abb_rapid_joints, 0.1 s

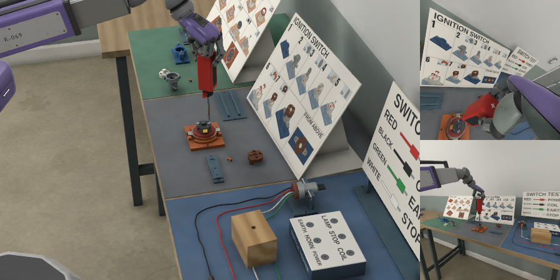R joints -22 102 111 -20 -73 36, 695 208 253, -3 1 -100, 97 -22 -3, 36, tips 15 20 122, 23 70 123, 7 71 123, -8 29 64, -17 31 56. Torso joints 697. Base. Camera 1029 -1370 1153, -17 79 -58, 98 19 -3
MoveAbsJ [-21.8,101.8,111.3,-20.0,-72.5,35.7], vmax, fine, tool0;
g_MoveTo 35.6;
Set_thumb [14.9,19.9,122.1];
Set_index [23.3,70.4,122.7];
Set_middle [7.0,70.7,123.1];
Set_ring [-7.6,28.7,64.0];
Set_little [-16.9,31.2,56.4];
Set_torso [697.1];
Set_base [0.0,0.0,0.0];

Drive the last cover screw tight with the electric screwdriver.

MoveAbsJ [-22.0,102.5,111.2,-20.9,-73.5,37.3], vmax, fine, tool0;
g_MoveTo 20.2;
Set_thumb [17.8,59.8,105.1];
Set_index [21.3,49.8,116.8];
Set_middle [5.7,49.8,114.7];
Set_ring [-7.7,28.9,62.5];
Set_little [-16.3,30.8,57.8];
Set_base [-0.1,0.0,0.0];
